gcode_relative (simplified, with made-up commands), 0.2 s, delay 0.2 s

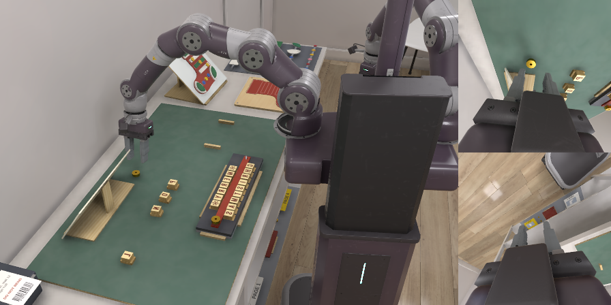R 437 -61 134, 1 0 -100, -83 55 -1, 36. L 84 675 82, -20 4 -98, -27 -96 1, 39. Base. Camera -1080 243 991, 79 10 -60, 11 -99 -2

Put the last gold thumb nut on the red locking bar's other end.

T1 G91 G1 X0.0 Y-0.3 Z0.0
T2 G91 G1 X-0.5 Y0.6 Z-4.7
